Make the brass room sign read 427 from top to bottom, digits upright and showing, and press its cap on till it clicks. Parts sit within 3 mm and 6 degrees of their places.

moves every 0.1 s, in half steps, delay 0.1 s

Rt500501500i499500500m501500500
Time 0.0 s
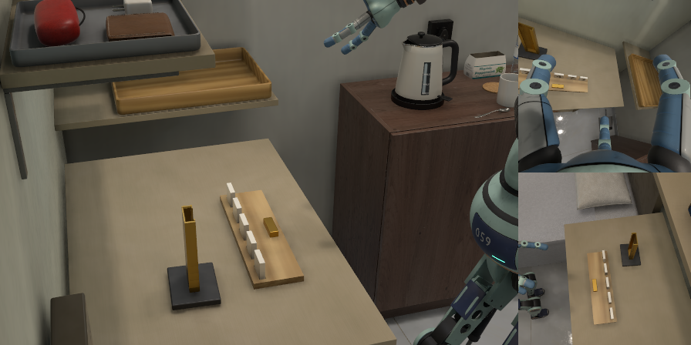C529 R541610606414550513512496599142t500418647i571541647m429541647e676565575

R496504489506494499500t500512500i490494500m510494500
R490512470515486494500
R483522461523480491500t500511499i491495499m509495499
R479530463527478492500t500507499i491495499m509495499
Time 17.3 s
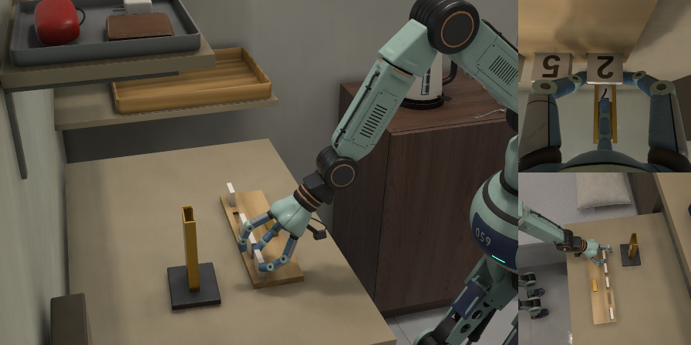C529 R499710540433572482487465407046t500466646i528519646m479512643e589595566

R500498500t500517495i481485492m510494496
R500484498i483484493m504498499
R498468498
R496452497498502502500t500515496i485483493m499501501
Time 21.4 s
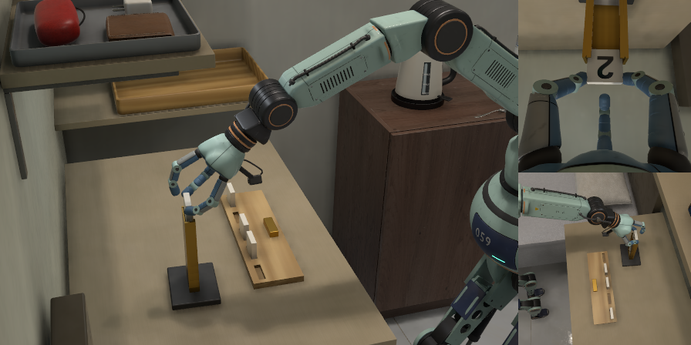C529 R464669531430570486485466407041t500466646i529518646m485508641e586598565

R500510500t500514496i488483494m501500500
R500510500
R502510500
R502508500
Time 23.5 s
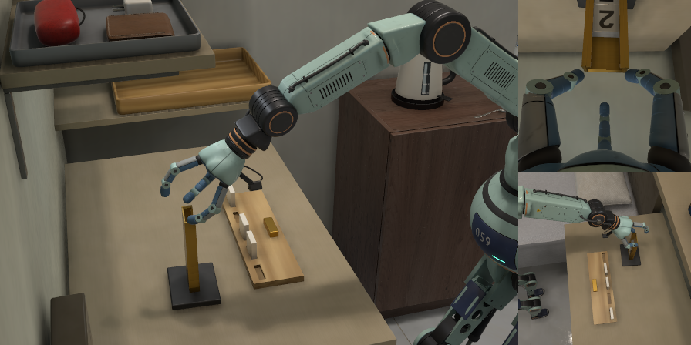C529 R464672531430570486485466407067t500458647i536521647m465520646e585599565

R517466521502502502500
R530474541505504505500
R542492557508504503500
R551510564510504501500
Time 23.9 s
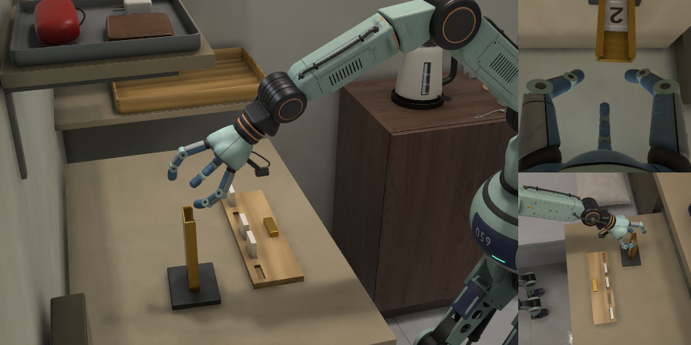C529 R469665537428569489484468407067t500458647i536521647m465520646e590593567

R555522565508502501500
R556526563506500501500
R557530565502498498500
R558534563500496498500
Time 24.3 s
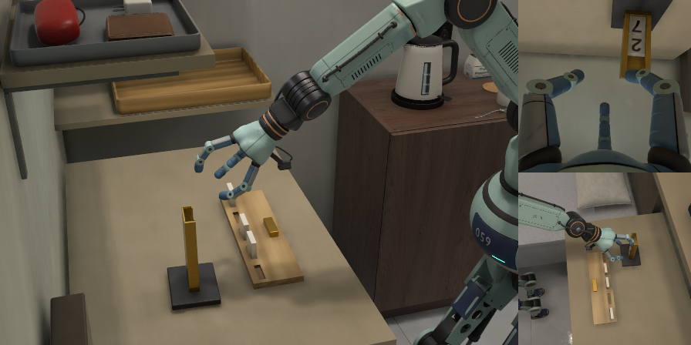C529 R481670551427568493484472405067t500458647i536521647m465520646e598584572

R561538567499496496500
R564540572
R561542569497498495500
R552548562497498495500
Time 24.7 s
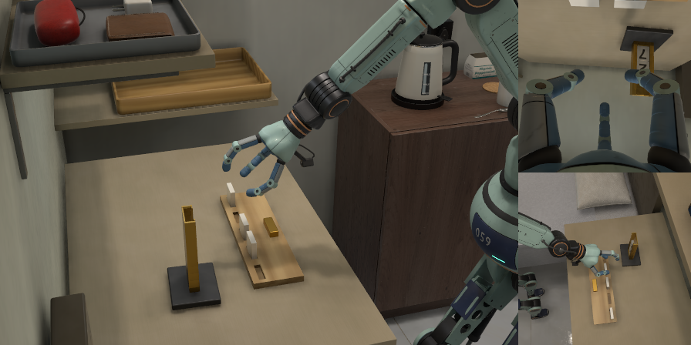C529 R496680569429570489486471405067t500458647i536521647m465520646e604578580

R535562552495498493500
R516574543493498491500
R496574530493498491500
R480564513495496493500
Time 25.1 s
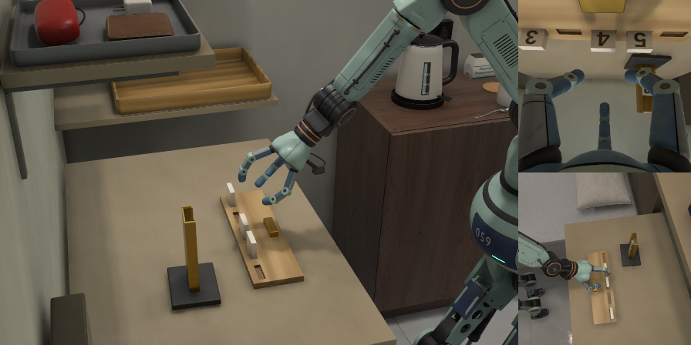C529 R500694578433573485486467407067t500458647i536521647m465520646e597583584

R477550503497498495500
R482536497
R490518497
hold
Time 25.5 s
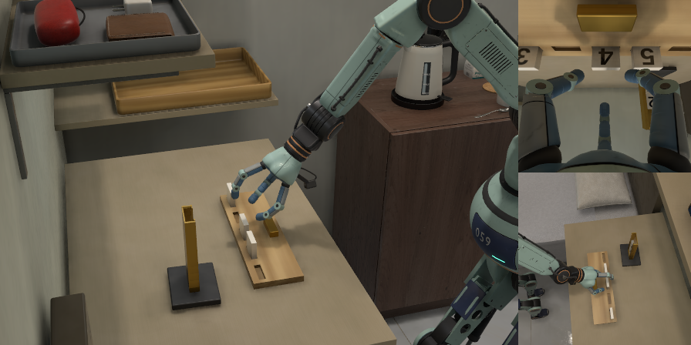C529 R496702578435574483486466407067t500458647i536521647m465520646e591589585

hold
R490510497
R483522493
R479526493
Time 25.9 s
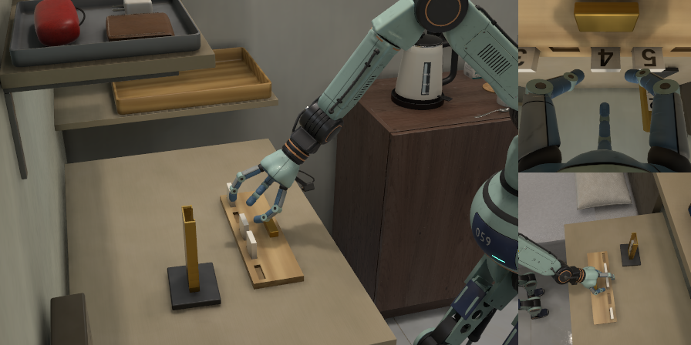C529 R494704577435574483486466407067t500458647i536521647m465520646e589590585

R477526495
R480522495
R488516498
R494508499500500500500
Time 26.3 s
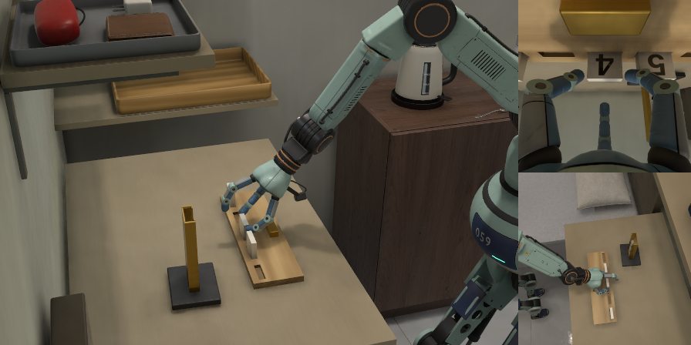C529 R490709576435574483486466407067t500458647i536521647m465520646e584596584

hold
R500500500
hold
Rt500506500i495497500m505497500
Rt500502500i498499500m502499500
Rt500507499i491495498m508495499
